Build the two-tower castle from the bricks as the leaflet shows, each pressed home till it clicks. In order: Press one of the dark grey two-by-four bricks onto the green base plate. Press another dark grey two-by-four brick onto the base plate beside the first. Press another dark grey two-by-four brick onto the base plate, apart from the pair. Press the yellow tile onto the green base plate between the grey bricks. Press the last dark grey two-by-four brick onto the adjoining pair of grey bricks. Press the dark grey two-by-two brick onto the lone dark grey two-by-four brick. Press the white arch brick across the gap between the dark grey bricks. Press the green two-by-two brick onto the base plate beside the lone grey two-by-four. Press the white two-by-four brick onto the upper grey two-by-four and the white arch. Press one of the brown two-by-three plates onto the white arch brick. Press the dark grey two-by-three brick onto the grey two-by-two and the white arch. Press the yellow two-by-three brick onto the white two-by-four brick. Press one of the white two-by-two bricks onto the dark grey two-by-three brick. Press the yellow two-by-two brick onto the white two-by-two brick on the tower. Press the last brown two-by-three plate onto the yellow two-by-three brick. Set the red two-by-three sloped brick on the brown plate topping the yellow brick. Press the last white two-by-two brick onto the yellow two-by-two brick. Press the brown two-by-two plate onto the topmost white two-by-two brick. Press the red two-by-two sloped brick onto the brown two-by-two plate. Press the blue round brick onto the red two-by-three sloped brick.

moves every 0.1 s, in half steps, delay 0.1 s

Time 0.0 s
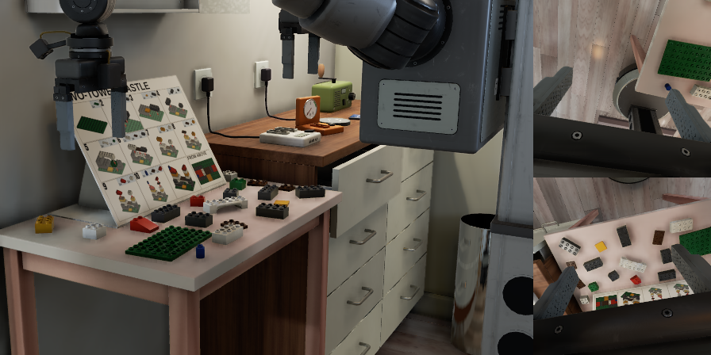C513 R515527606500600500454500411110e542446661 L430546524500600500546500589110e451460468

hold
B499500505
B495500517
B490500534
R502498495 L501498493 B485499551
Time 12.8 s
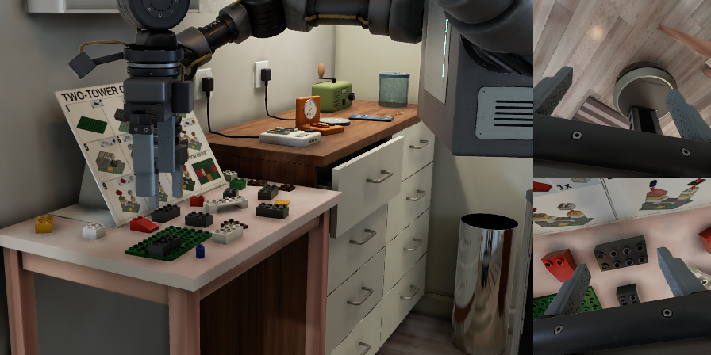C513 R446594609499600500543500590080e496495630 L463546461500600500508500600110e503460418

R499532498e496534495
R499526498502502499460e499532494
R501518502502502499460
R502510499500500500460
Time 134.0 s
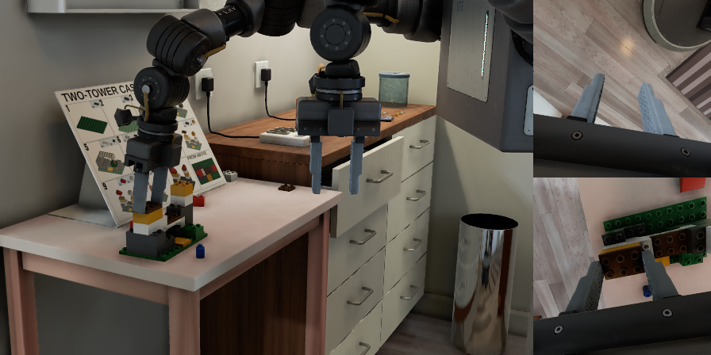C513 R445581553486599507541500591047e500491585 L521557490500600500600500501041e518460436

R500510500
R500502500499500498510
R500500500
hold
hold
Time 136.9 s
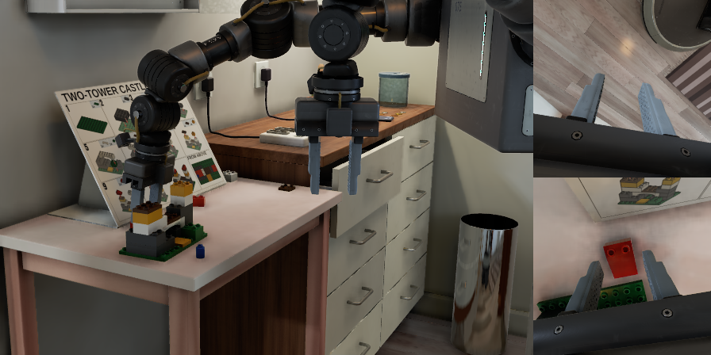C513 R438600589487599506544500590048e498505608 L520557490500600500600500501041e518460436

R500508500500500500460
hold
R500500500500500500466
hold
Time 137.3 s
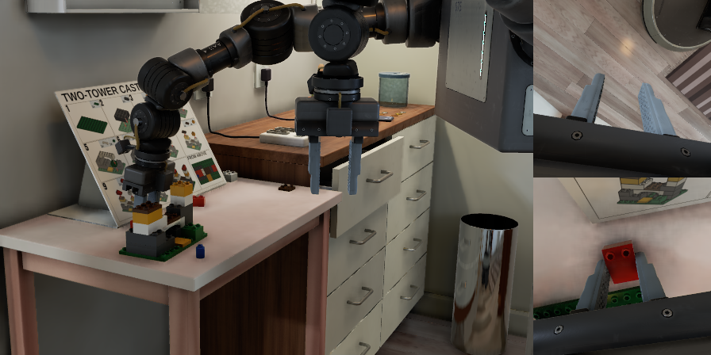C513 R438601589487599507544500590031e498506607 L521557490500600500600500501041e518460436

hold
hold
hold
R500480500500496500500
R501456497500488500500
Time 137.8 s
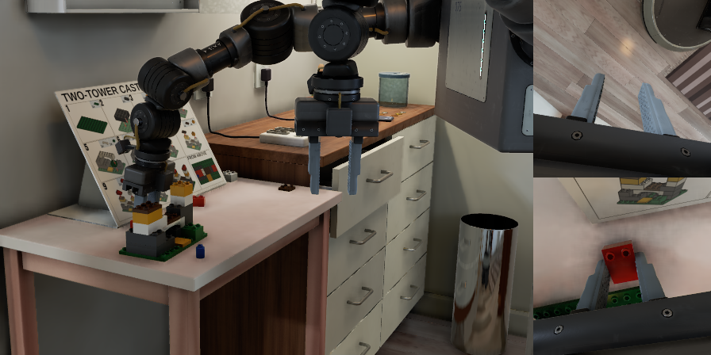C513 R438600589487599506543500590031e498505608 L521557490500600500600500501041e518460436

R502436490500466500500
R504428480500444500500
R505428469500430500500
R508434456500422500500
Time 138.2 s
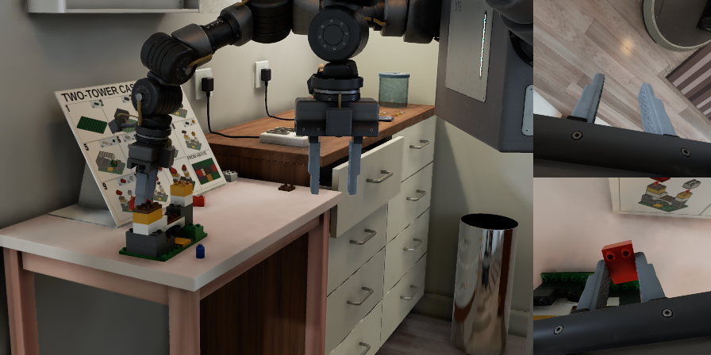C513 R438586585485599502509500600031e498492612 L521557490500600500600500501041e518460436

R512446446499418498500
R514458436499420498500e503468488
R516472431500422500500
R514478427500422500500
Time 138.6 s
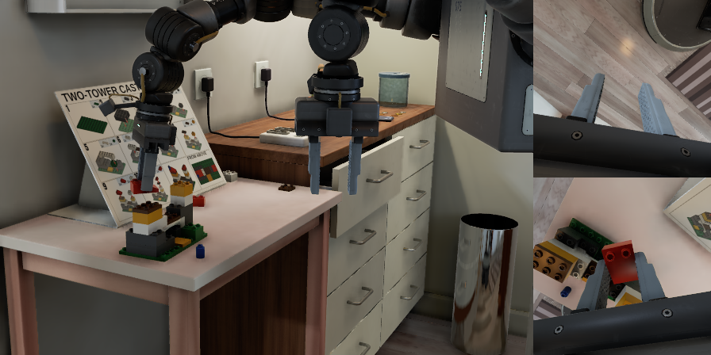C513 R441577572487599493452500588031e499484609 L521557490500600500600500501041e518460436

R516484431500428500500e501492464
R516488435498436501500
R513492443498446501500
R509496454500456500500
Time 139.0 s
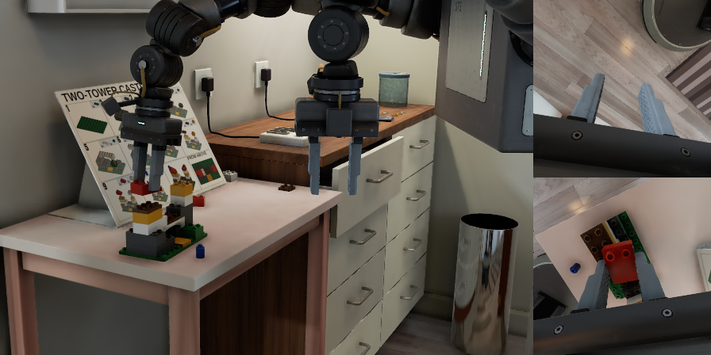C513 R444574559491599487417500556031e499482601 L521557490500600500600500501041e518460436

R508506465500468500500
R505514478500480500500
R503514492
R501510497
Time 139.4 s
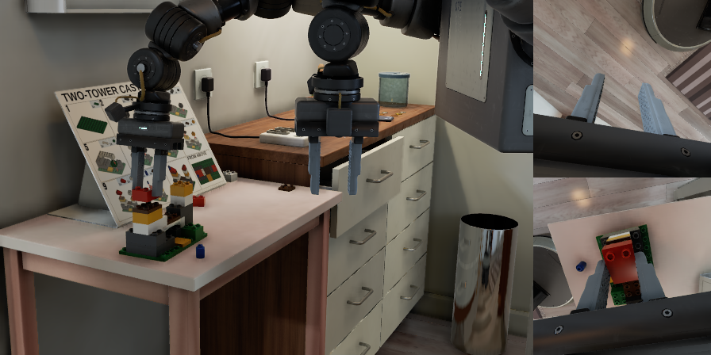C513 R445576553494599486409500541031e499484596 L521557490500600500600500501041e518460436

R500506500
hold
R500500500
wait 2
R501506502
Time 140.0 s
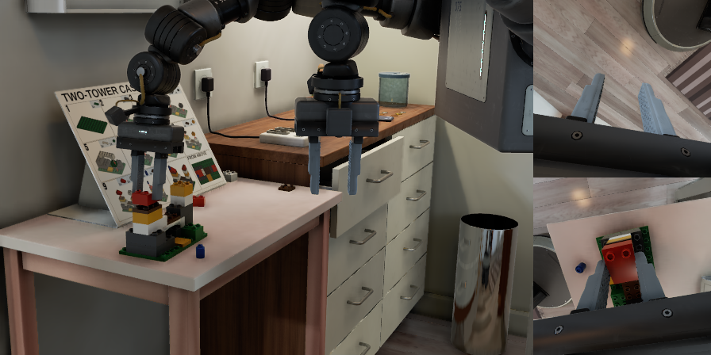C513 R445577553494599486409500541031e499484596 L521557490500600500600500501041e518460436

R500514500
R500518500
R500518500
R500524500
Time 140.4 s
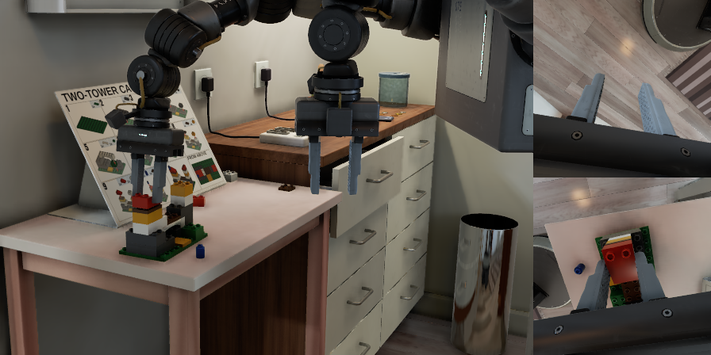C513 R445578553494599486409500541031e499486596 L521557490500600500600500501041e518460436

R500528500
R500526500
hold
hold
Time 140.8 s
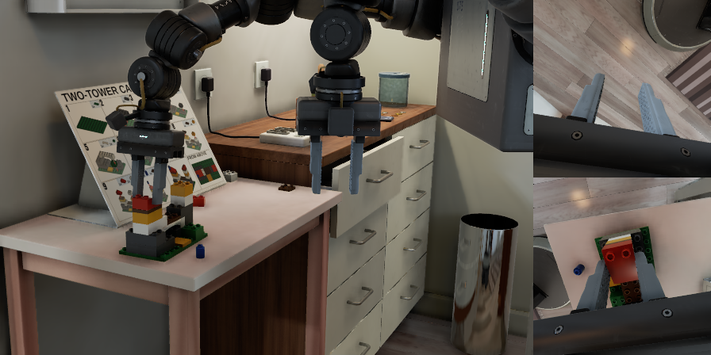C513 R445579553493599486409500541031e499486596 L521557490500600500600500501041e518460436

hold
R500512500
R500502500500498500510
R500500500
hold
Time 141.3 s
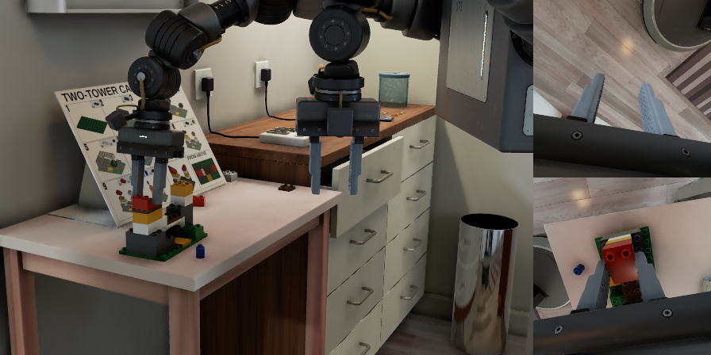C513 R445579553494599486409500541031e499486596 L521557490500600500600500501041e518460436

hold
R501498502
R504482509
R509466520502502499500
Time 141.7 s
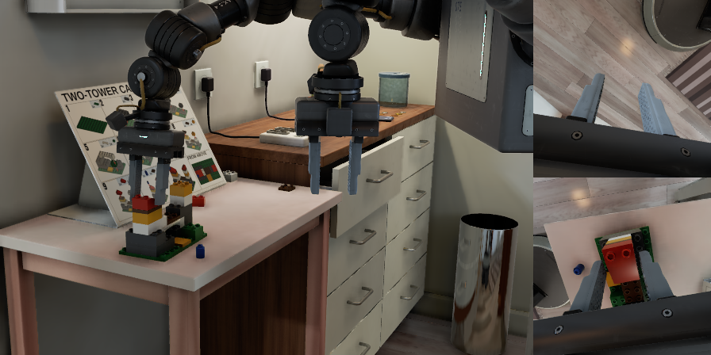C513 R445579553494599486408500540041e499485597 L521557490500600500600500501041e518460435

R523464549
R537476578502504499507
R544490601
R547502608501504497500
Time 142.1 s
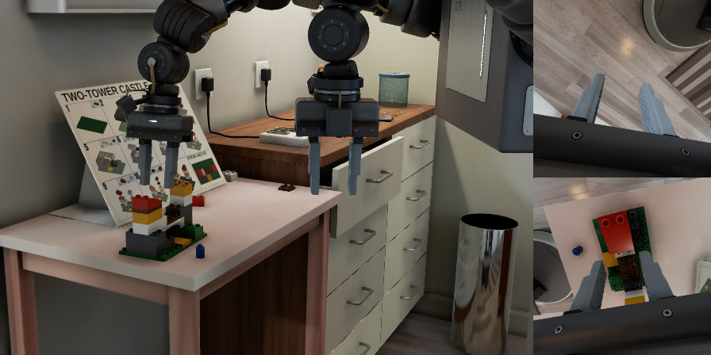C513 R451572565493599488409499542042e500477614 L521557490500600500600500501041e518460435

R549512612
R547516613501504497500e526512616
R544518612502504499500e531522612
R542520613504504498500e536514600
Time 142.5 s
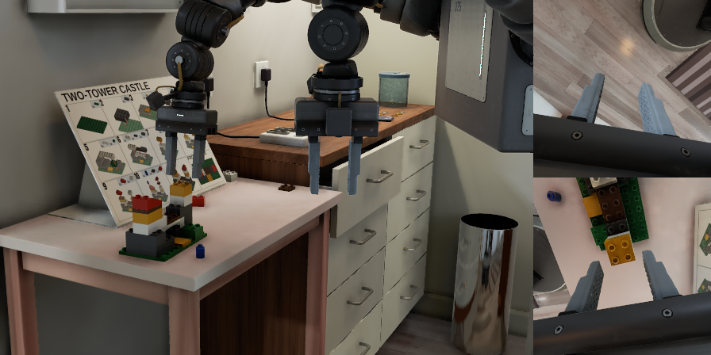C513 R460575589494599488411500545048e506478638 L521557490500600500600500501041e518460435

R542520613e540508589
R540520612502504499500e546518591
R540524612502504499500e549530590
R538526613503504496500e552524582
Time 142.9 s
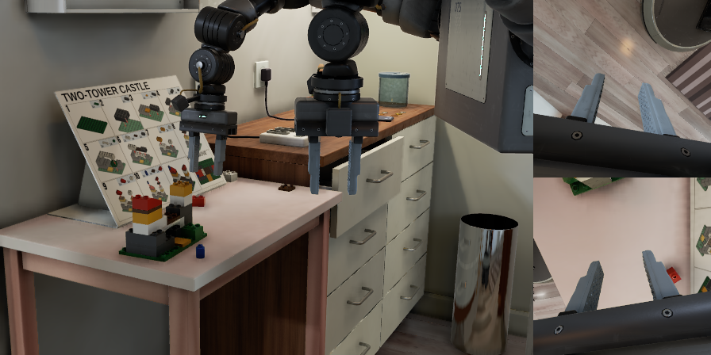C513 R469579613494599490412500547048e515482658 L521557490500600500600500501041e518460435

R536526613e553532574
R533524613504502498500e556532571
R533524613e556526562
R532524613502504499500e558524557
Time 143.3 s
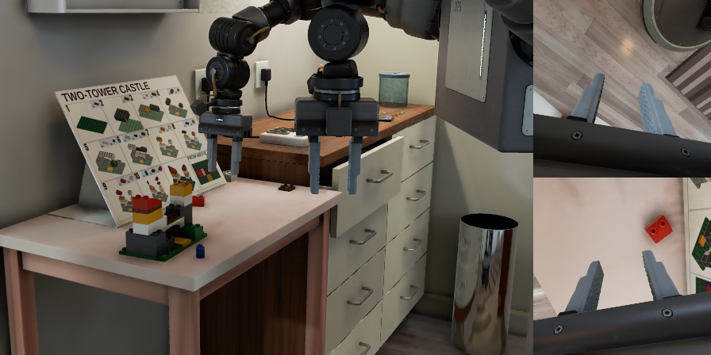C513 R477585637495600492413500549048e527488673 L521557490500600500600500501041e518460435

R531524616504504498500e554526549
R526522616e551522542
R522524616504502498500
R517526616
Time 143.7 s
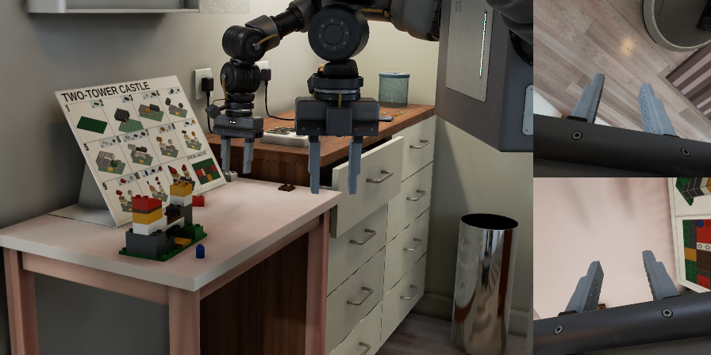C513 R483590662496600493414500550048e538492683 L521557490500600500600500501041e518460435

R508522605504500498500e518524516
R501518595504500498500
R488510581505500497500
R475500569505498497500
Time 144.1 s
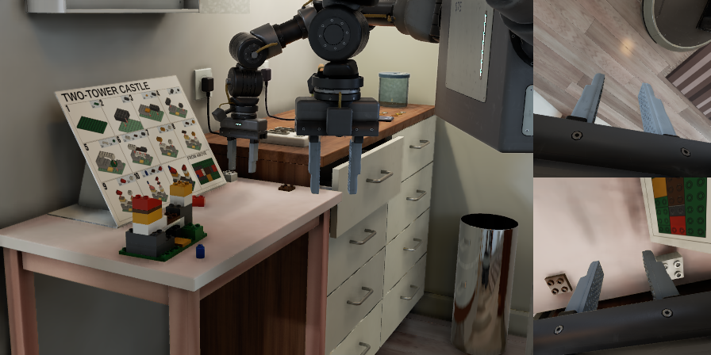C513 R484594683498600495414501551048e539496684 L521557490500600500600500501041e518460435

R465492548505498497500
R462490531507498497500
R470496516
R485506505
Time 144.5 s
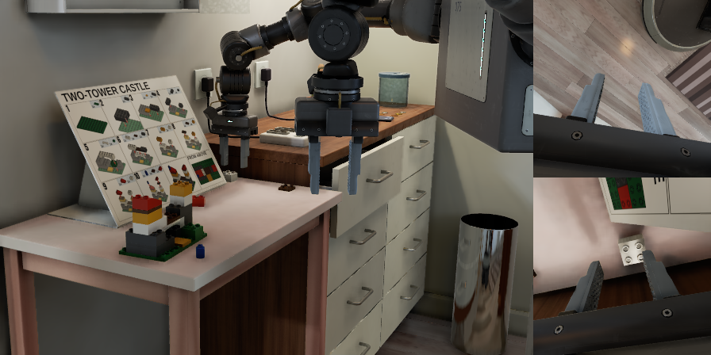C513 R477593693500600499413501549048e531497677 L521557490500600500600500501041e518460436

R495508503
hold
hold
hold
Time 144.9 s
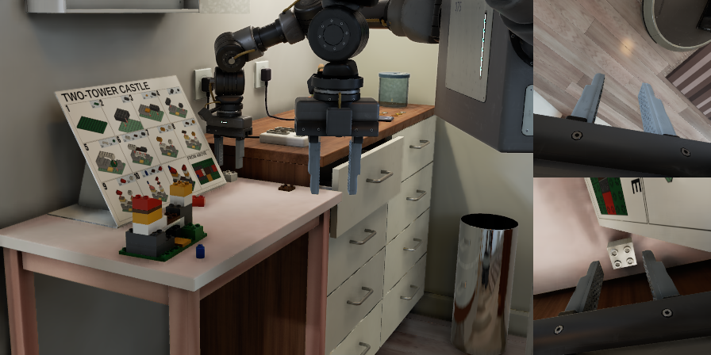C513 R476594693500600499413500549048e530498676 L521557490500600500600500501041e518460436

hold
hold
R500518500
R500534500
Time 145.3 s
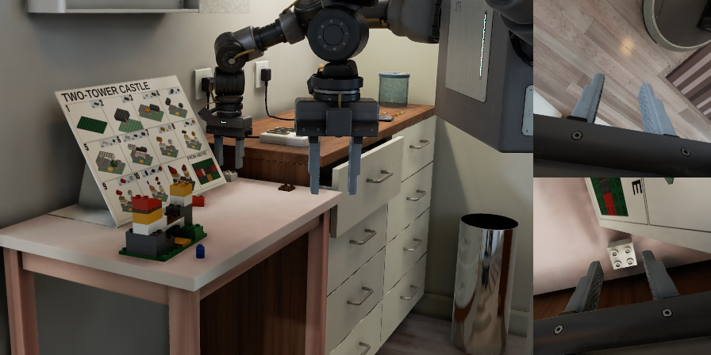C513 R476594693500600499413500549048e529499676 L521557490500600500600500501041e518460436

R500536500502498499500
R500528500501498502460
R502518499501500502460
R502510499500500500460
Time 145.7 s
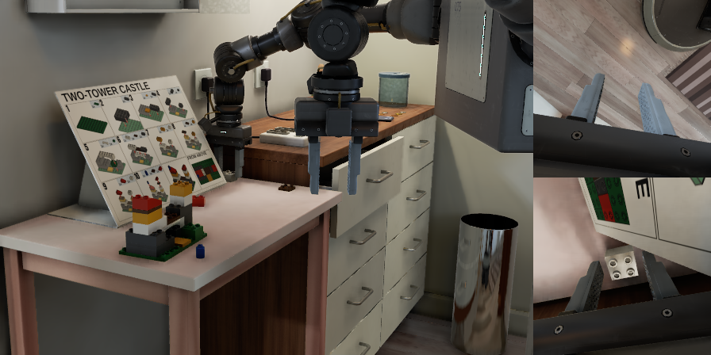C513 R476601693500600500413500549041e529503675 L520557490500600500600500501041e518460436

R500502500500500500467
R500502500
hold
hold
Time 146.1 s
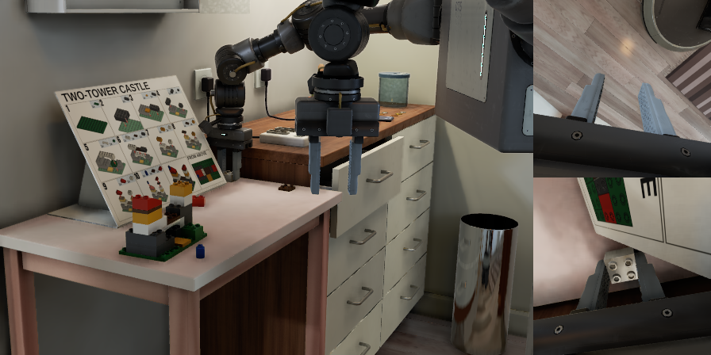C513 R476602693500600500413500549031e528503675 L521557490500600500600500501041e518460436

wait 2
R502490499
R507476497500504500500
R522472485498512501500
R538476469498522501500
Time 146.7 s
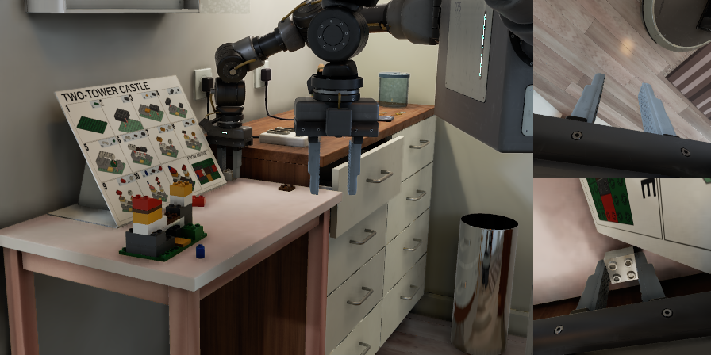C513 R478598692500600500415500552031e532500678 L520557490500600500600500501041e518460436

R539478451496530502500
R530480433496534502500
R517476410498536501500
R504472392498538501500
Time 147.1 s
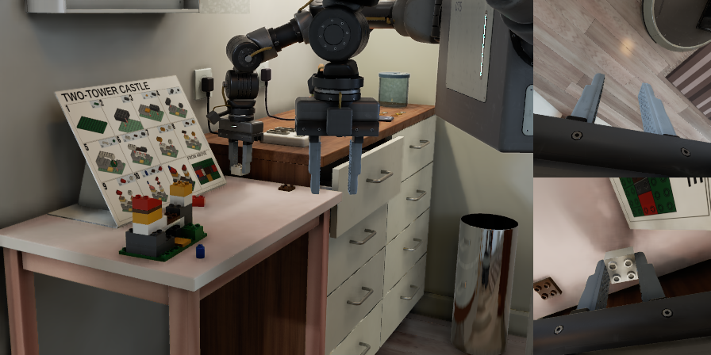C513 R484594681498600499427499568031e540497684 L521557490500600500600500501041e518460436

R495470383498542501500e482486486
R490468381497544499500e466486474
R484468382497542499500e455488466
R480468383500542500500e446488457
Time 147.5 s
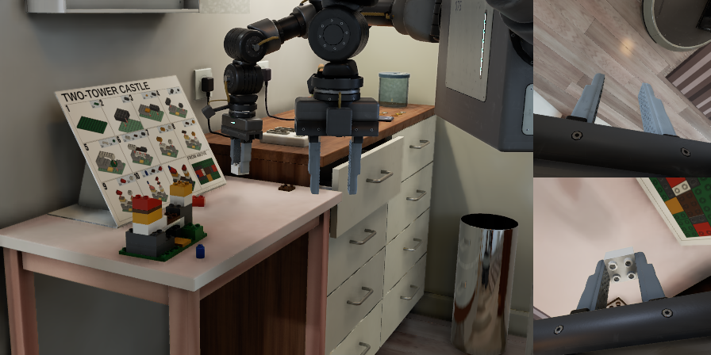C513 R483588656497600499450500587031e534495680 L521557490500600500600500501041e518460435

R476466383500542500500e439478445
R472466385499542498500e433470434
R468466385499542498500e434464427
R464464387499540498500e436460417
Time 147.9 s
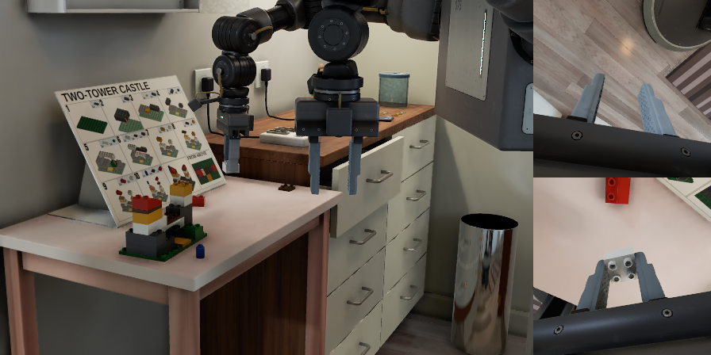C513 R477581632497600500479500598031e521489667 L521557490500600500600500501041e518460436

R460464388499540498500e438460407
R458464389499540498500e442462401
R456466388500540500500e447472397
R458472392499540498500e453486396
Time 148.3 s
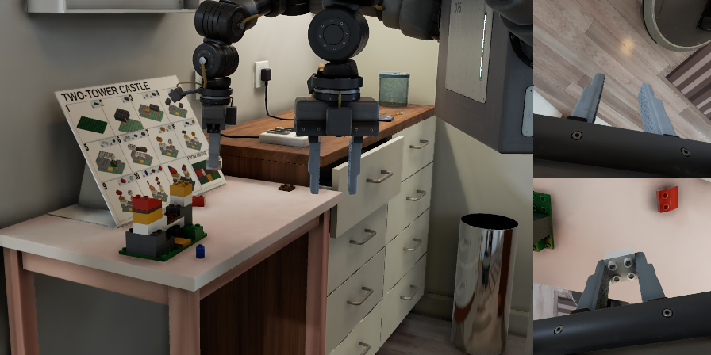C513 R468573605498600500511500599031e508481646 L521557490500600500600500501041e518460436

R460478397499538498500e461482395
R463484409499532498500e470488404
R468494427500526500500e477502418
R474504441500522500500e483514435
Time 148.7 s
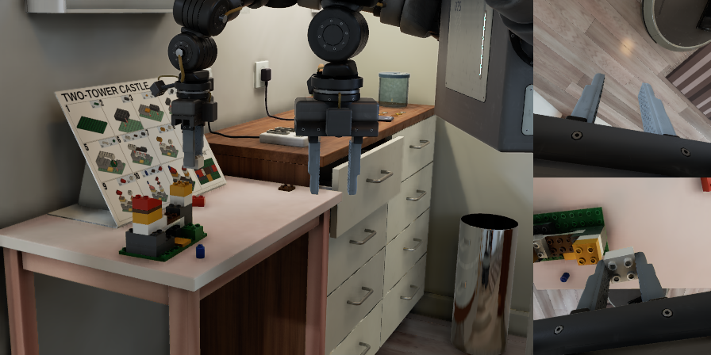C513 R460569587500600500533500594031e502480626 L521557490500600500600500501041e518460436

R486516465500514500500e489514459
R492524484
R498522496498502501500
R500514500
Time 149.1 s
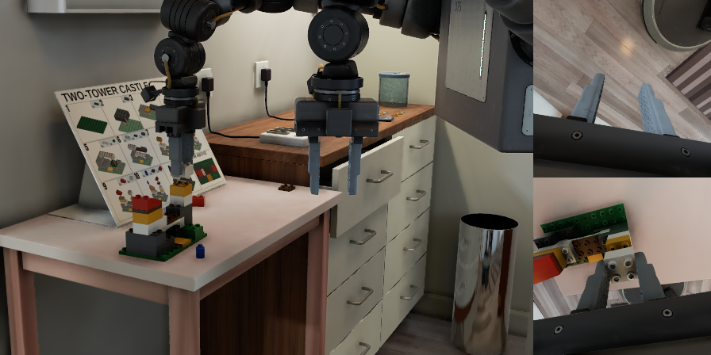C513 R457573581500600500541500591031e500483620 L521557490500600500600500501041e518460436

hold
hold
hold
R496506500500498500500
R494514501502496499500
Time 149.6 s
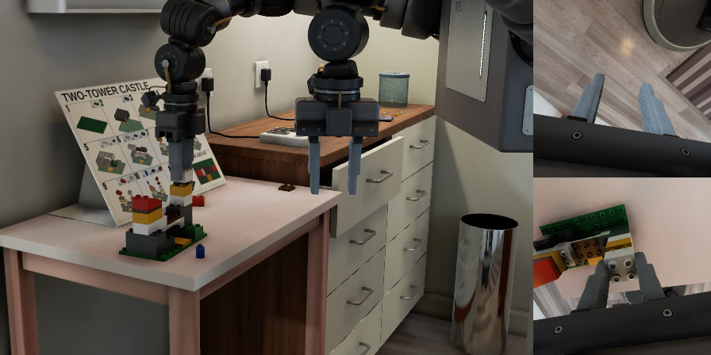C513 R457574581500600500541500591031e500484620 L521557490500600500600500501041e518460436

R498516501
R502514499500500500500
R502520499
R503524501
